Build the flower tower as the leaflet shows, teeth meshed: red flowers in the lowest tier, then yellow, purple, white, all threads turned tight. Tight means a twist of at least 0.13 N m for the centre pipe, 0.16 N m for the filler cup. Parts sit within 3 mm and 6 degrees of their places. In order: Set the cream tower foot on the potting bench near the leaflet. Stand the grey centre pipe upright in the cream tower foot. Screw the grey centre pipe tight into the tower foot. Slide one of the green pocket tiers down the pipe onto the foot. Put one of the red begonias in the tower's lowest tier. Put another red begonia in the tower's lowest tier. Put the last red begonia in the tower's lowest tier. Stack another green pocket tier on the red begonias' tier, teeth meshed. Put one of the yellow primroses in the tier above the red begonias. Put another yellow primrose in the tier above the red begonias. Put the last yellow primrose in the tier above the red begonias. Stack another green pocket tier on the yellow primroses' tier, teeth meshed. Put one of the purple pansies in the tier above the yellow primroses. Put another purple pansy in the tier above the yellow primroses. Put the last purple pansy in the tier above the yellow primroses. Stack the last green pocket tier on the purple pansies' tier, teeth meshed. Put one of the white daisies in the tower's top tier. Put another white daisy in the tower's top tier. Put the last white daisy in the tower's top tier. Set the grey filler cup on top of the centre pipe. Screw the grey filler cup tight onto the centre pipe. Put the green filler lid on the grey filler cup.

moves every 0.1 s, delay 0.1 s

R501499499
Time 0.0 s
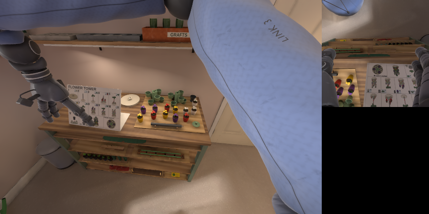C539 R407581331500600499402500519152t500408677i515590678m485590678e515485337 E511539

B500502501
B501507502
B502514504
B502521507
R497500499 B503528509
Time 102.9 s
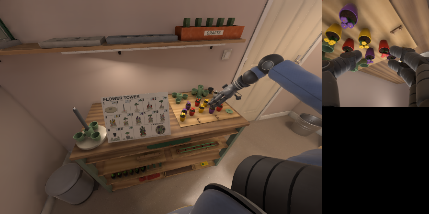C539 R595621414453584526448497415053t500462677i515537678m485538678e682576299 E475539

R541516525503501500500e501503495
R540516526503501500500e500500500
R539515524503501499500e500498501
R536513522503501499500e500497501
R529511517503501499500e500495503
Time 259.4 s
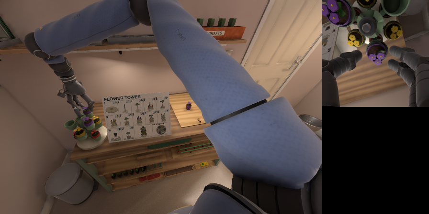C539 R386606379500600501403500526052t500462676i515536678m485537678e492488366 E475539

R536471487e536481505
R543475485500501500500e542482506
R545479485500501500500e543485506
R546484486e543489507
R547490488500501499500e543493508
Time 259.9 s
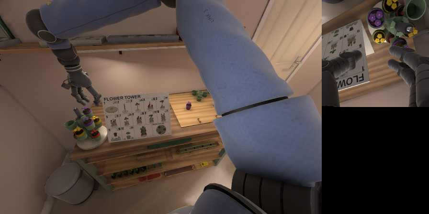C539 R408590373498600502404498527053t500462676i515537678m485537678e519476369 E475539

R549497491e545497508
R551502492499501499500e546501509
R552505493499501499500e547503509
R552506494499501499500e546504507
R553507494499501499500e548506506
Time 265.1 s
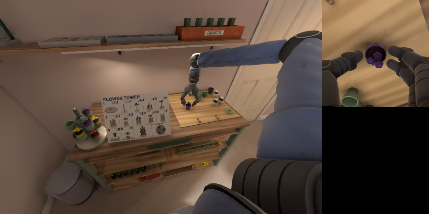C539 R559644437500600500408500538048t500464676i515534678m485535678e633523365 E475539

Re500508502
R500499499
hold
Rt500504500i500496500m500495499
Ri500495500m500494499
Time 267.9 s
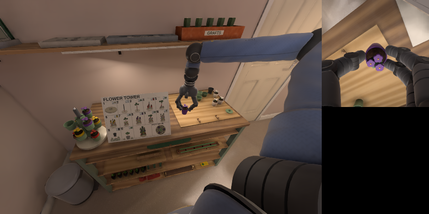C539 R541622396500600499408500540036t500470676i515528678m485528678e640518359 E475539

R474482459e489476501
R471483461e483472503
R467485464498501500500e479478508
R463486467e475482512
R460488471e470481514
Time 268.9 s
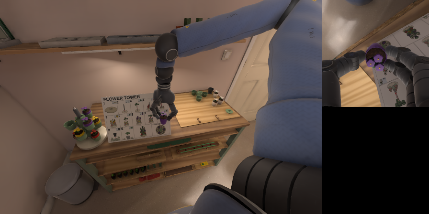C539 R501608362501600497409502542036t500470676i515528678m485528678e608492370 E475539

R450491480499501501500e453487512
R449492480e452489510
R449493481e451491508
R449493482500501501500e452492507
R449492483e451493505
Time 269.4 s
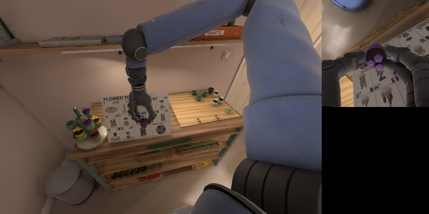C539 R474604352500600496410502544036t500470676i515528678m485528678e578483375 E475539

R449493485e453494503
R448493486e452496501
R448493487500501501500e453497500
R448493488e453498498
R449494490500501501500e454499496
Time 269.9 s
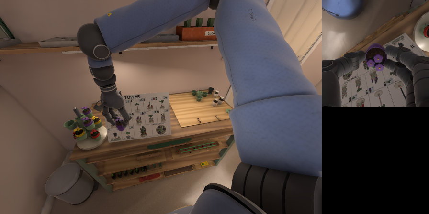C539 R443601344500600496411502545036t500470676i515528678m485528678e542478375 E475539

R449494490500501501500e455500495
R448493490500501501500e455501493
R448494491e456501491
R449494493e457502490
R450495496501501501500e458503489
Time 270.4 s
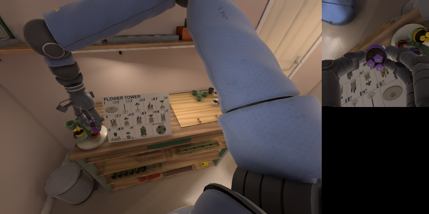C539 R418598340500600496411502546036t500470676i515528678m485528678e521477371 E475539

R451497501e459504488
R452498507501501501500e461506488
R453499513e462507487
R454500519502501501500
R456501524503501501500
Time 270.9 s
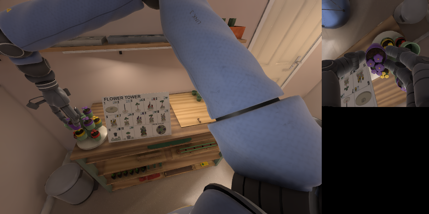C539 R391598344500600497412502548036t500470676i515528678m485528678e498479363 E475539

R460502524502501500500
R465502522502501500500e468509486
R475501516502501501500e477506489
R485500509
R494499504502500501500
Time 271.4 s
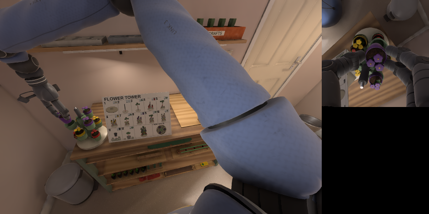C539 R372599356501600499413501549036t500470676i515528678m485528678e479483355 E475539

hold
hold
hold
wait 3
R501500498
hold
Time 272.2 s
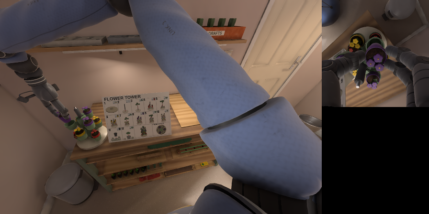C539 R371599357500600500413500549036t500470676i515528678m485528678e479483354 E475539

R500499499
hold
hold
R500504498t500508498i500494499m500495499
R500510498t500507498i500495499
R500517499501500500500t500506498m500496499
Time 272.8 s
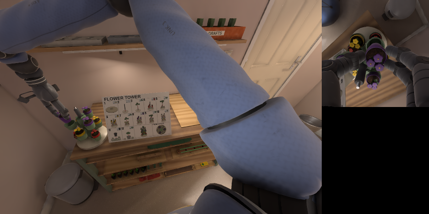C539 R371601356500600500413500549036t500470676i515528678m485528678e479485355 E475539

R501520499i500496499
R501519498
R500514498t500505499e495509502
R500509499
R500504499t500504499i500497499m500497499
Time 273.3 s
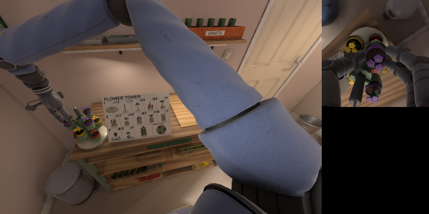C539 R372610356500600501413500549036t500470676i515529678m485528678e477489357 E475539

R500501499t500502500i500499500m500499500
Rt500499500i500501500m500501500
Rt500498500i500502500m500502500
Rt500497500i500504500m500503500
Rt500496500i500504500m500504500
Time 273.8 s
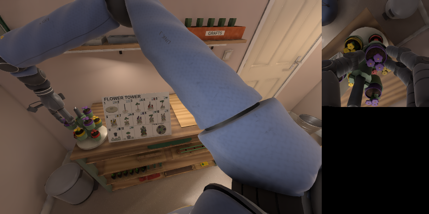C539 R372612356500600501413500549040t500468677i515530678m485530678e477490358 E475539

Rt500496500i500505500m500505500
Rm500504500
hold
hold
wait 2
R500493498t500498500i500501500m500501500
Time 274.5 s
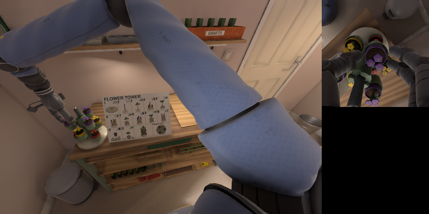C539 R372612356500600501413500549050t500463677i515536678m485536678e477490358 E475539

R500484499
R503472500t500499500m500501500
R507463502500500501500t500498500i500502500m500502500e512480495
R515457507500500502500m500502500
R522455511499499502500
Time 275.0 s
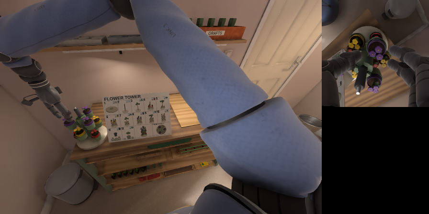C539 R373601357499600501413499549053t500461677i515537678m485537678e481483356 E475539

R527457512498499502500
R530461512499500503500e539479507
R534469511
R538478508500499501500
R543488507
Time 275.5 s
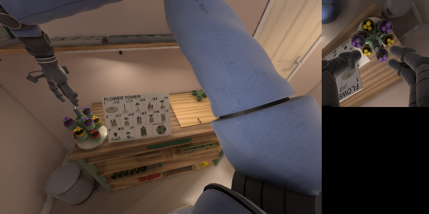C539 R390578364494600500413494549055t500460677i515538678m485538678e508470361 E475539

R548496507500500499500e543494511
R550502506501500498500e542495509
R551504505e543498509
R551505504501500498500e544500509
R552505505e544501508
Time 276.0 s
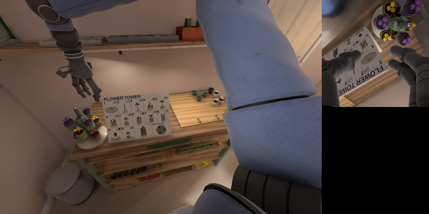C539 R418578369494600502412494548055t500460677i515538678m485538678e534467366 E475539

R552505505501500498500e545501506
R552504505502500498500e545502504
R551504504e545504503
R552505505501500498500e547505502
R553505505502500498500e547505499
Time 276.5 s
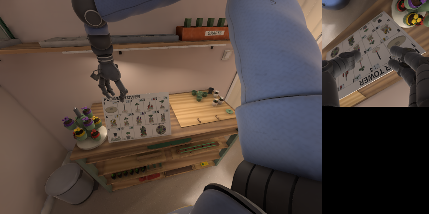C539 R444581372495600504412494548055t500460677i515538678m485538678e555468368 E475539

R552505504e547506498
R551505505501500498500e546507497
R552505505502500498500e547509495
R552506504502500498500e548511494
R553506504502500498500e548512493
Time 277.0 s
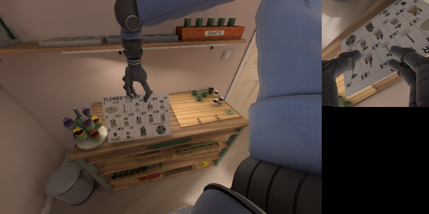C539 R474584375497600507412493547055t500460677i515538678m485538678e582471366 E475539

R553506504e548514491
R551506505501500498500e547516489
R550506506502500498500e545518489
R550506508503500498500e545520488
R548508512503500497500e541521489
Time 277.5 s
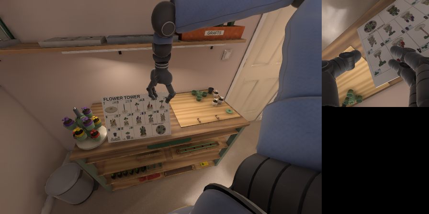C539 R503589379498599510412493547055t500460677i515538678m485538678e610480360 E475539

R544509516502500497500e536522490
R540510521503500497500e531522492
R538512525503500497500e527523494
R536513530504500496500e522522496
R533514534504500496500e519520497
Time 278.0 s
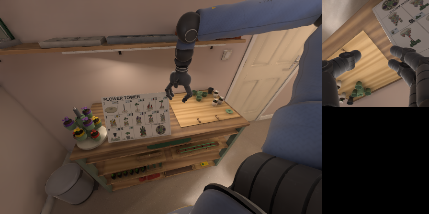C539 R527595390501599515411494546055t500460677i515538678m485538678e630492355 E475539

R531515537504500496500e514519499
R529515540505500497500e512519500
R528515541505501497500e510518501
R528515541505501496500e508518503
R528515541506500496500e507516502
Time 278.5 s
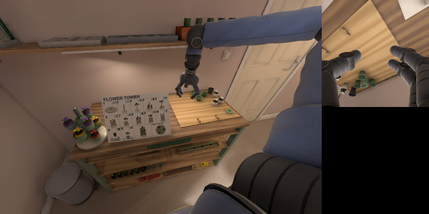C539 R545604411506598521411496546055t500460677i515538678m485538678e637502354 E475539

R529516540506500497500e507515501
R529515541505500497500e507515501
R529515541505500497500e504515503
R528516541506500497500e503514503
R528515541506500497500e505520504
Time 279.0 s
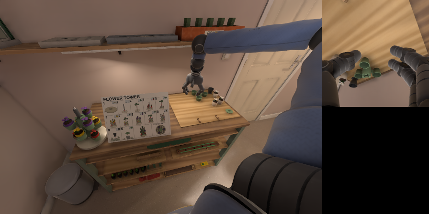C539 R563615437512595528411497545055t500460677i515538678m485538678e640510355 E475539

R529515541505500497500e506528506
R529515541505500497500e503521506
R529515541506500497500e499513506
R529515541506500496500e498512506
R528515541506500497500e495511508
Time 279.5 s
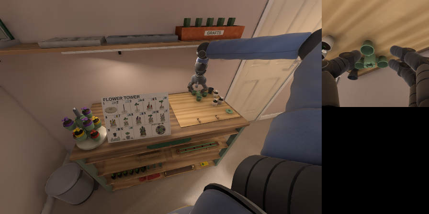C539 R577624457516592534411499545055t500460677i515538678m485538678e641518357 E475539

R528514541505500497500e495511508
R526512538505499497500e498521508
R523512533505499498500e502530507
R518509525504500498500e503530505
R511504515e501521504
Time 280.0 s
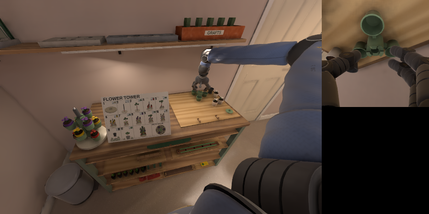C539 R593633479520589541410500545056t500460677i515538678m485538678e640527361 E475539

R504500507e500511502
R500497502502500500500e500505501
Re500504501
hold
hold
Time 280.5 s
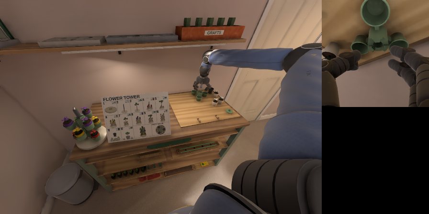C539 R596634483521588543411500545056t500460677i515538678m485538678e640532362 E475539

hold
hold
R498497499
R498496499
hold
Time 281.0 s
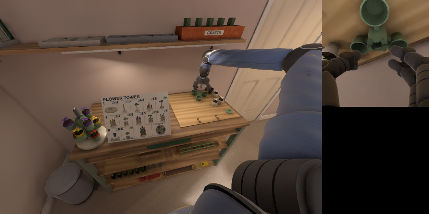C539 R595634483521588543411500545056t500460677i515538678m485538678e640532362 E475539

hold
hold
R499503499
R499508499e499511503
R499513499t500503500i500497500m500497500
R499518499t500502500i500498500m500498500
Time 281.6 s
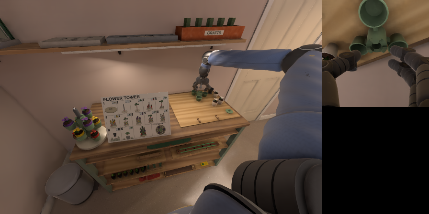C539 R595636484521588543411500545056t500460677i515538678m485538678e640534362 E475539

R499517499t500503500i500497500m500497500e498514504
R499512499t500501500i500501500m500501500e500514502
R500508498i500501500m500501500e500512502
R499504499t500499500i500501500m500501500e499505501
Re498503502
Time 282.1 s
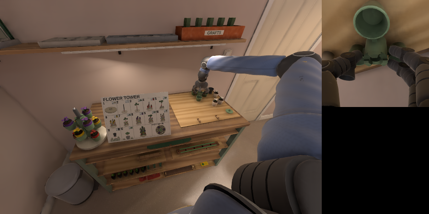C539 R595645484521588543411500545051t500463677i515537678m485537678e640539363 E475539

hold
hold
Rt500504500i500496500m500496500
Rt500505500i500495500m500495500
Rt500505500i500495500m500495500
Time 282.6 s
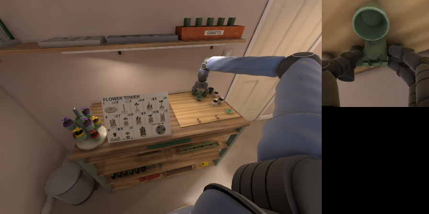C539 R595646484521588543411500545046t500465677i515534678m485534678e640540363 E475539

Rt500505500i500495500m500495500
Rt500499500i500495500m500495500
Rt500499500i500495500m500499500
Rt500504499i500499499m500498499
Rt500509498i500498499m500497499
Rt500512497i500496498m500494498
Ri500494498
